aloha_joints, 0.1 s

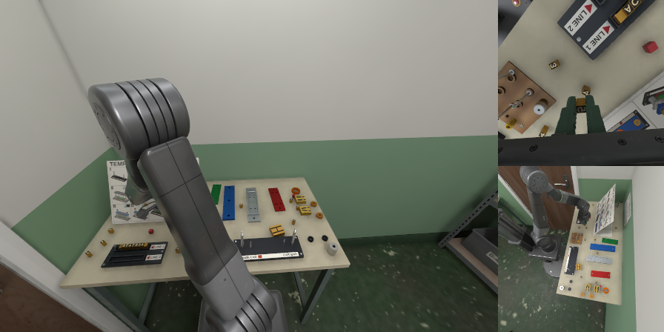R joints -46 31 102 -1 47 87, 392 252 86, 0 -1 -100, 64 77 -1, 12. Torso joints 418. Base. Camera -81 -5 678, 83 -6 -56, -7 -100 0
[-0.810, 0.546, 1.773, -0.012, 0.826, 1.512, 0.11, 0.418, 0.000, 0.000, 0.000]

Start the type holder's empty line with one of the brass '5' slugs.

[-0.930, 0.559, 1.751, -0.004, 0.831, 1.922, 0.00, 0.418, 0.000, 0.000, 0.000]
